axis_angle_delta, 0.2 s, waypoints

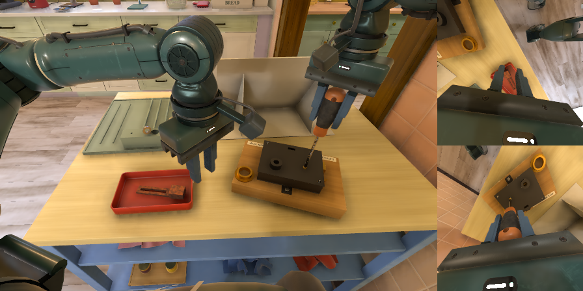R 499 -55 226, 0 1 -100, 34 94 1, 33. L 337 140 172, 1 0 -100, -91 41 -1, 25. Base. Head 19 42. Camera 107 28 460, 70 25 -67, 33 -94 0

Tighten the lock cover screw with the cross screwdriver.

right position: 0.1 0.0 -0.6; rotation: -0.02 0.01 -1.00 27.0; gripper: 0.0
left position: 0.1 0.0 0.0
base: 0.0 0.0 0.0
head: -0.1 0.0
